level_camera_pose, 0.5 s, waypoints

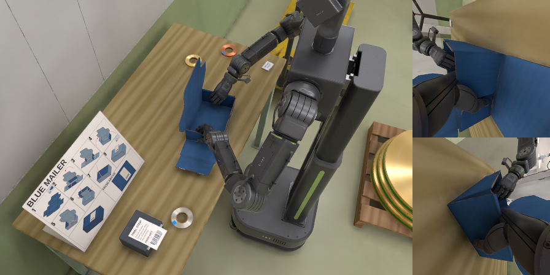R 55 1302 1069, -48 87 11, -30 -4 -95, 10, tips 11 29 104, 17 54 104, 3 49 104, -10 50 102, -23 51 92. L -18 1300 857, -66 73 16, -39 -16 -91, 0, tips 13 -34 104, 18 -45 105, 4 -42 106, -11 -39 103, -24 -40 91. Base. Camera 1328, 1 83 55, 100 -1 0
R514826517452587511470496405010t500500500i500500500m500500500r500500500l500500500 L496825464434573516461484409000t500500500i500500500m500500500r500500500l500500500 B500500500

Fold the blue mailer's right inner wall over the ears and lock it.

R513828517451587511470496405028t501489500i500507501m500511501r500509500l500509500 L495826464434573516461484409000t502474487i498520489m500505497r501503499l500499500
